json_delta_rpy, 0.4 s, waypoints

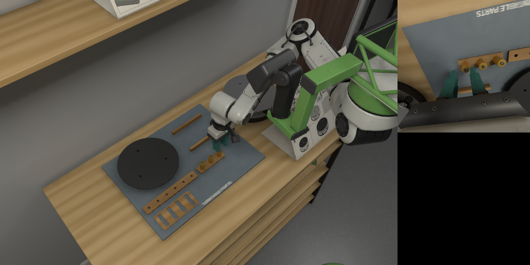R 691 191 79, 0 0 -100, -17 99 0, 30. Base. Camera 53 664 1120, 55 -32 -77, -52 -85 -1

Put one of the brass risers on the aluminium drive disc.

{"arm": {"position": {"x": -2.7, "y": 3.6, "z": -6.1}, "rotation": {"roll": 0.2, "pitch": 0.0, "yaw": 0.0}}, "base": {"forward": 0.2, "left": -0.1, "turn_left": 0.0}}
